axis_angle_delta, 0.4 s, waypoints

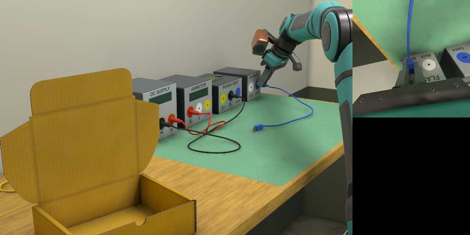R 798 -544 908, 50 9 -86, -17 98 0, 16. Base. Camera -362 971 1340, 70 -66 -28, -69 -72 -2

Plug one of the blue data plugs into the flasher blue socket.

position: 1.2 0.2 0.0; rotation: 0.00 -1.00 0.00 1.3; gripper: 0.8
base: 0.0 0.0 0.0
